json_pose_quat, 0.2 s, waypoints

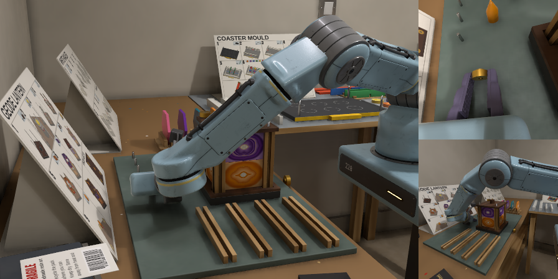R 656 7 28, -2 -86 -51, -100 2 0, 22. Base. Camera 806 905 406, -25 -92 -29, -97 26 0
{"arm": {"position": [0.656, 0.007, 0.028], "rotation": [0.354, 0.608, -0.621, 0.345], "gripper": 0.022}, "base": [0.000, 0.000, 0.000]}

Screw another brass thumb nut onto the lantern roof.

{"arm": {"position": [0.656, 0.009, 0.040], "rotation": [0.340, 0.616, -0.629, 0.331], "gripper": 0.000}}
